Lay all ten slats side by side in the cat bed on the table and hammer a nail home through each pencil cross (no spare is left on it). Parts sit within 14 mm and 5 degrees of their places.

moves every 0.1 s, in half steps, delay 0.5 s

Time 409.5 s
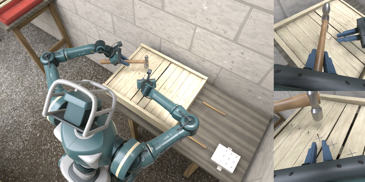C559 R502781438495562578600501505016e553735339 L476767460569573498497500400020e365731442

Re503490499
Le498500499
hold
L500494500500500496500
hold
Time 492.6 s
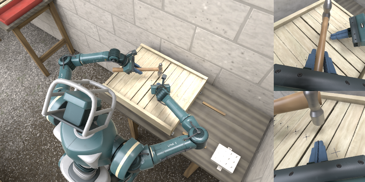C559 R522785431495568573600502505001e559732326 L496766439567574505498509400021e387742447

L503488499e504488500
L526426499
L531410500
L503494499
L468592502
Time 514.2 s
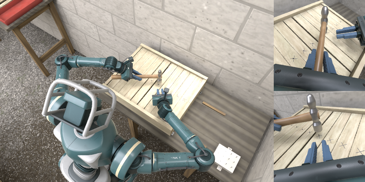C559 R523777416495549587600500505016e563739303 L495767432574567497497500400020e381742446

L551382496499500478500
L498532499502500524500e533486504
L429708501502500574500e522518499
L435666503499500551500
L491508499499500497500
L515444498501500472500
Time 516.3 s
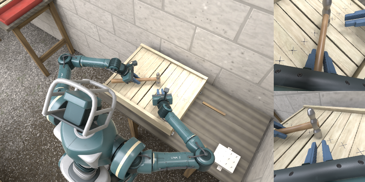C559 R523777416495549587600500505016e563739303 L493775433563577498497500400021e384741447

L491528499501500522500e524484503
L426706502503500572500e510518499
L436666505500500549500e498524496
L491506499500500496500
L514450497501500472500
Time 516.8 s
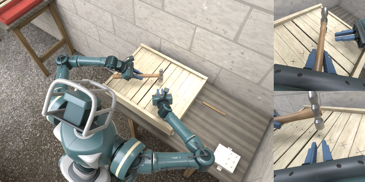C559 R523777416495549587600500505016e563739303 L500757432579561497496500400020e385739447

L513462498499500471500
L510468499498502476500
L519444500500502477500
L540386499501500472500
L550364498501500472500
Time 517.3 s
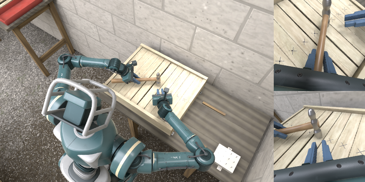C559 R523777416495549587600500505016e563739303 L493775433564577498497500400021e384741447

L494526499501500522500e521486504
L425706504501498571500e510516499
L431672505500498547500
L487518499499500490500
L516446496500502469500
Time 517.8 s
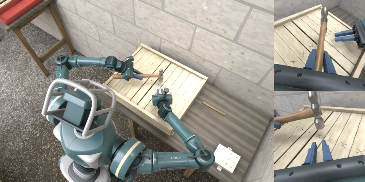C559 R523777416495549587600500505016e563739303 L500757432579561497496500400020e385739447

L521448496499502471500
L510460499498502480500
L500462500500500484500
L497476501
hold
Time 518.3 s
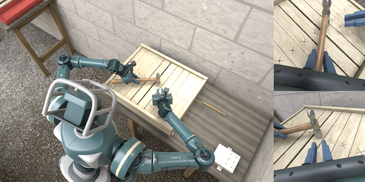C559 R523777416495549587600500505016e563739303 L493775433567574498497500400021e382742447

L500496500
hold
L504484500499500495500
L533416499500500481500
L550378498499500478500
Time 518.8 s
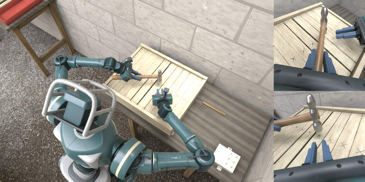C559 R523777416495549587600500505016e563739303 L495768432575566498497500400021e380742446

L497526498502500524500e530484504
L429706501502500574500e519516500
L437666504499500551500e504520498
L488514500499500497500
L514450497501500472500
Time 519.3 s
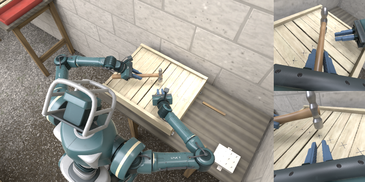C559 R523777416495549587600500505016e563739303 L499757433579561497497500400021e384738447

L513462498500500469500
L512470500498500476500
L517446499499502478500
L540384499499500471500
L549360500501500472500
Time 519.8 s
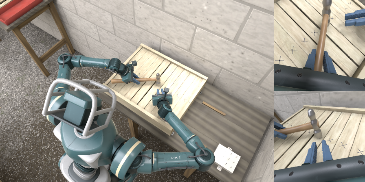C559 R523777416495549587600500505016e563739303 L493775433563577498497500400021e383741447

L493524500502500520500e524482503
L426706502501500571500
L435668503499498551500
L489512498499500497500
L514452497499502474500
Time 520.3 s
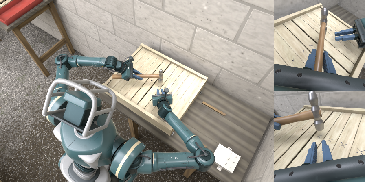C559 R523777416495549587600500505016e563739303 L500757433579561497497500400021e385738447

L513464498499502471500
L510470499500500477500
L517446499500500477500
L540384499500500469500
L549362500499500471500e536462506
